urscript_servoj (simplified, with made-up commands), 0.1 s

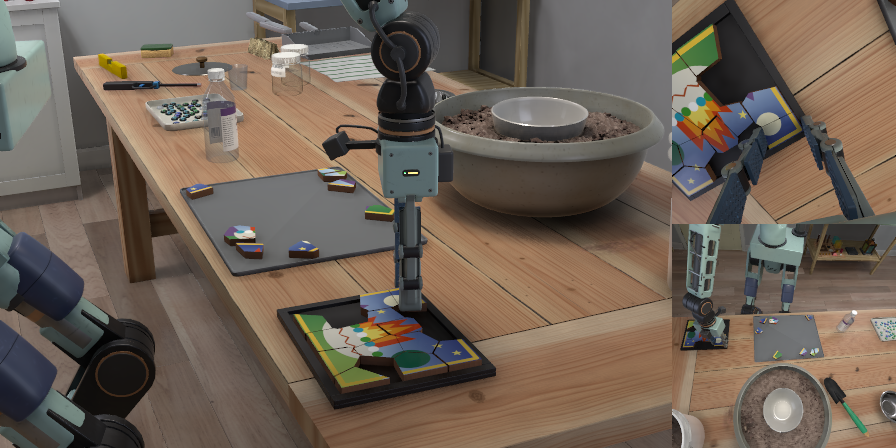R joints 17 58 -2 89 4 32 -16, 544 -172 33, 0 0 -100, 9 100 0, 48. Torso joints 270. Base. Camera 359 -1178 510, 9 93 -37, 99 -11 -3
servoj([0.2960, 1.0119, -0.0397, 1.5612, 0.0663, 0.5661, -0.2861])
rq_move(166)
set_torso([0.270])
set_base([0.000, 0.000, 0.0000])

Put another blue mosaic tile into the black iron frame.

rq_move(139)
